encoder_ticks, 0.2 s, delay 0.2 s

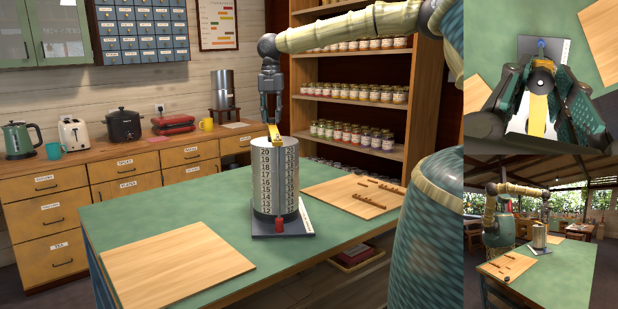R joints 143 10 40 75 -30 -81 74, 806 -31 323, 0 1 -100, -63 -78 -1, 31. Torso joints 536. Camera -212 561 529, 88 -38 -27, -41 -91 -6
3674,2167,2506,2906,1704,1130,2890,31,536

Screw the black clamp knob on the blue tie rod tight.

3696,2137,2450,2905,1760,1148,3103,20,537
